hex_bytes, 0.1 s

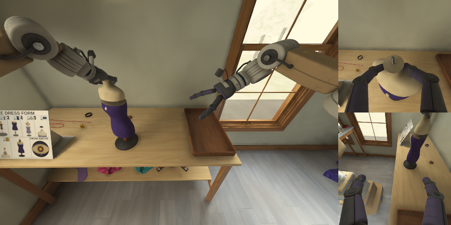R 112 245 389, -82 56 -7, -7 2 100, 126, tips 0 -75 146, 0 74 147. L -302 201 536, -7 57 82, 100 0 8, 39, tips 0 26 145, 0 -29 146. Base. Camera 644, 0 58 81, 100 0 0

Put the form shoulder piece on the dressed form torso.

8008008008008008000008008008008008008007E6803813800800800CF5800800800800800800800800800
